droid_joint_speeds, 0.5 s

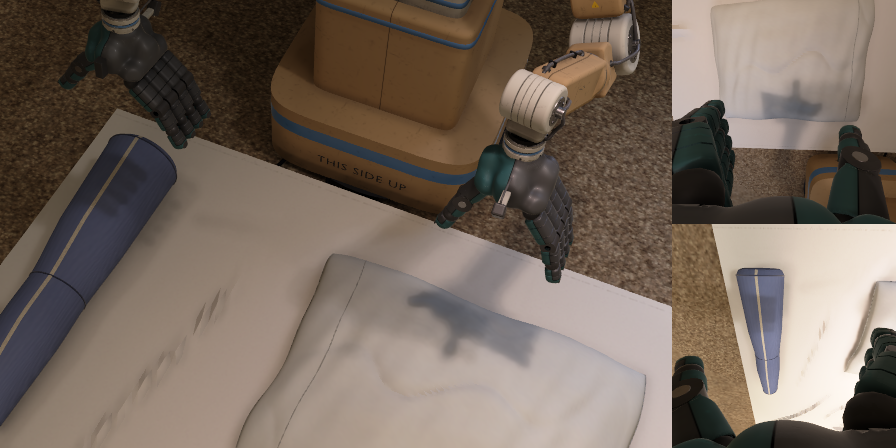R joints 29 30 101 30 -105 -76, 565 -341 450, 13 0 -99, 0 100 0, 156, tips 0 -123 161, 43 121 166, 14 121 166, -14 121 166, -43 121 166. L joints 32 28 104 24 -111 103, 573 340 479, 14 8 -99, -1 -100 -8, 156, tips 0 97 180, 43 -93 183, 14 -93 183, -14 -93 183, -43 -93 183. Torso joints 169. Camera 1447 353 1673, -54 -18 -82, -38 92 5

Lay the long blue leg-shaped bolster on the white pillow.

[-0.66, 0.46, 0.30, 0.29, 0.77, 0.10, 0.00, 0.000, 0.000, 0.000, 0.000, 0.000, 0.000, 0.000, 0.000, 0.000, 0.000, 0.000, 0.000, 0.000, 0.000, 0.000, -0.61, 0.45, 0.47, 0.10, 0.53, 0.18, 0.00, 0.000, 0.000, 0.000, 0.000, 0.000, 0.000, 0.000, 0.000, 0.000, 0.000, 0.000, 0.000, 0.000, 0.000, 0.000, 0.000]
